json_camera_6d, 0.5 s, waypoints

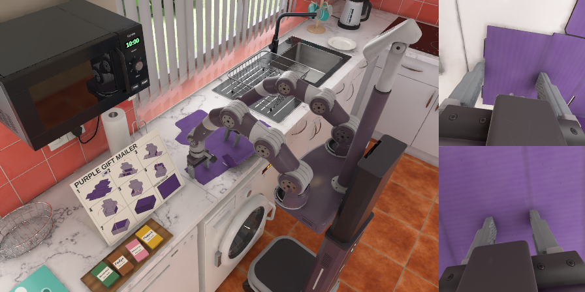R 59 -24 1784, -23 84 49, -71 -49 50, 55. L -95 115 1636, 2 70 72, 71 -52 48, 82. Base. Camera 2137, 2 -73 -69
{"right": {"position": [0.059, -0.024, 1.784], "rotation": [-0.660, 0.237, -0.713, -0.714, -0.493, 0.498], "gripper": 0.055}, "left": {"position": [-0.095, 0.115, 1.636], "rotation": [-0.704, -0.501, 0.503, 0.710, -0.515, 0.480], "gripper": 0.082}, "base": [0.000, 0.000, 0.000]}

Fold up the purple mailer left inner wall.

{"right": {"position": [0.057, -0.018, 1.789], "rotation": [-0.656, 0.233, -0.718, -0.717, -0.489, 0.497], "gripper": 0.055}, "left": {"position": [-0.091, 0.097, 1.627], "rotation": [-0.703, -0.504, 0.502, 0.711, -0.518, 0.476], "gripper": 0.080}, "base": [0.000, 0.000, 0.000]}
